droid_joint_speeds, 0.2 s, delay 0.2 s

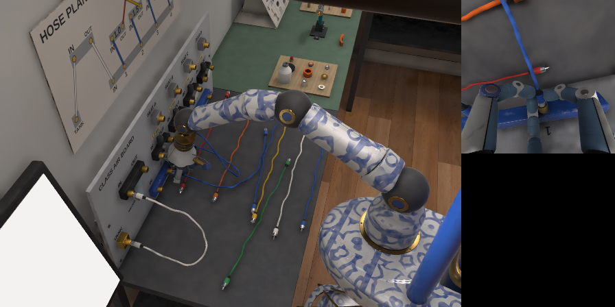R joints 1 62 14 59 -15 49 -46, 712 78 862, 18 4 -98, 49 86 13, 11, tips 0 -13 130, 8 13 131, -11 -4 129. Torso joints 552. Base. Camera 30 853 2029, 37 -58 -72, -85 -52 -1

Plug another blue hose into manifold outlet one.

[0.05, -0.26, 0.01, 0.35, 0.01, -0.09, 0.03, 0.81, 0.000, -0.006, 0.004, 0.018, -0.004, 0.003, -0.019, 0.048, 0.009, 0.000, 0.000, 0.000, 0.00]
